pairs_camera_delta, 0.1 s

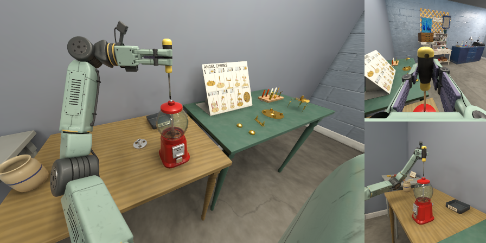R -53 -215 405, 99 -2 11, 10 54 -84, 31. Base. Camera 521, 0 -84 -55

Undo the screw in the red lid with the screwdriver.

position x=+1 y=+0 z=+1 rotation rx=-0.1 ry=+7.9 rz=+5.2 grip=-12 | base forward=+0 left=+0 turn_left=+0.0
